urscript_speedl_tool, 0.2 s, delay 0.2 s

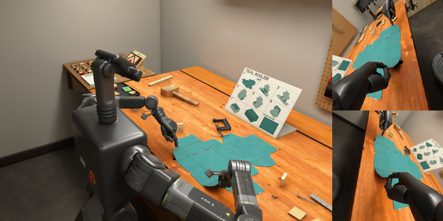R 243 887 969, 2 100 -1, -2 1 100, 0, tips 32 78 95, 27 104 123, 6 40 64, -9 38 59, -22 37 55. L 10 887 1349, 0 100 3, -88 -1 48, 0, tips 33 -78 94, 27 -101 124, 6 -40 64, -10 -38 58, -22 -38 54. Base. Camera 934, 0 46 89, 100 0 0

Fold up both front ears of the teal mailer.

speedl(in_tool([-0.035, -0.067, 0.084, -0.51, 0.25, 0.01]), a=5) # right
rq_move(255) # right
set_thumb([0.000, 0.000, 0.000]) # right
set_index([0.004, 0.014, -0.008]) # right
set_middle([0.000, 0.000, 0.000]) # right
set_ring([0.000, 0.000, 0.000]) # right
set_little([0.000, 0.000, 0.000]) # right
speedl(in_tool([-0.042, 0.070, 0.087, 0.48, 0.29, -0.04]), a=5) # left
rq_move(255) # left
set_thumb([0.000, 0.000, 0.000]) # left
set_index([0.002, -0.015, -0.005]) # left
set_middle([0.000, 0.000, 0.000]) # left
set_ring([0.000, 0.000, 0.000]) # left
set_little([0.000, 0.000, 0.000]) # left
set_base([0.000, 0.000, 0.00])
